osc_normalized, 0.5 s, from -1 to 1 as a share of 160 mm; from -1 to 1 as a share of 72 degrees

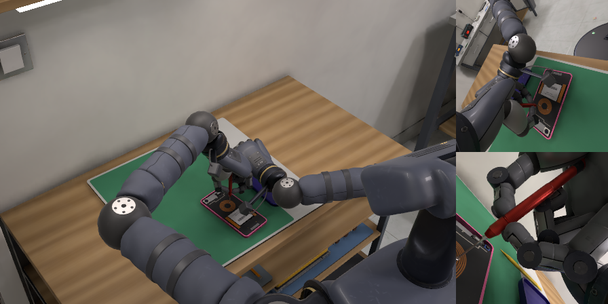R 688 13 835, 77 -5 -64, 62 31 72, 0, tips 35 65 102, 21 42 64, 5 40 64, -10 38 59, -22 38 55. L 564 87 846, 11 17 -98, 20 96 19, 0, tips 17 -36 107, 19 -57 108, 6 -45 63, -11 -43 56, -22 -42 51. Base. Camera -283 470 1796, 69 -31 -66, -39 -92 2

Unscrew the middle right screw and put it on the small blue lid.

[0.000, 0.000, 0.000, 0.000, 0.000, 0.000, 1.00, 0.000, 0.000, 0.000, 0.000, 0.000, 0.000, 0.000, 0.000, 0.000, 0.000, 0.000, 0.000, 0.000, 0.000, 0.000, 0.001, -0.002, -0.005, 0.000, 0.000, 0.039, 1.00, 0.000, 0.000, 0.000, 0.000, 0.000, 0.000, 0.000, 0.000, 0.000, 0.000, 0.000, 0.000, 0.000, 0.000, 0.000, 0.000, 0.000, 0.000]
